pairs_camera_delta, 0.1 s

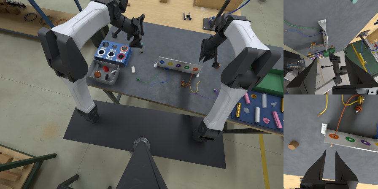R 390 -218 679, 3 16 99, -99 -14 5, 26. L -3 -303 592, 79 15 59, 12 -99 9, 75. Camera 680, 0 -36 -93

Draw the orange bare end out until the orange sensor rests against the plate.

R: position x=+0 y=-6 z=+23 rotation rx=-5.1 ry=-0.5 rz=+1.1 | L: position x=+0 y=+0 z=+0
